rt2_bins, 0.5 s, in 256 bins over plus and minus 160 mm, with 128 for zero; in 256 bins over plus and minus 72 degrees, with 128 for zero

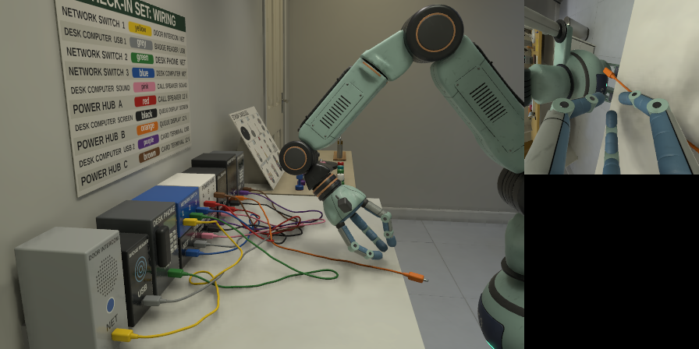R 267 62 43, -70 19 -69, 63 -29 -72, 25, tips 0 -20 146, 18 10 147, -18 10 147. Base. Camera 354 903 381, 18 -96 -22, -98 -19 -1

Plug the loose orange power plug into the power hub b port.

0 115 133 112 128 128 128 210 128 128 128 128 128 128 128 128 128 128 128 128
